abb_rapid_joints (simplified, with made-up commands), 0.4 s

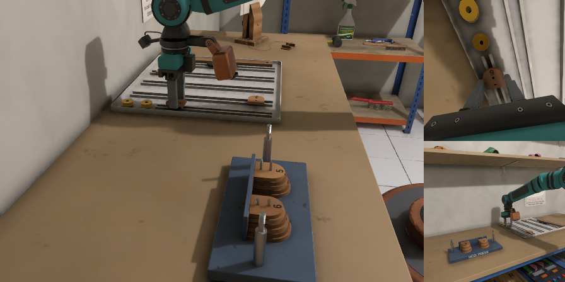R joints -7 20 88 0 72 -170, 837 89 833, 0 0 -100, -6 -100 0, 44. Camera 589 957 1213, 16 -86 -48, -98 -18 1
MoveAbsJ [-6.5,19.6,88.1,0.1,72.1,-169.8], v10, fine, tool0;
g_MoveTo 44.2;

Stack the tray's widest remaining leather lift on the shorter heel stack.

MoveAbsJ [-9.0,16.6,84.4,0.0,78.9,-145.4], v200, fine, tool0;
g_MoveTo 35.3;
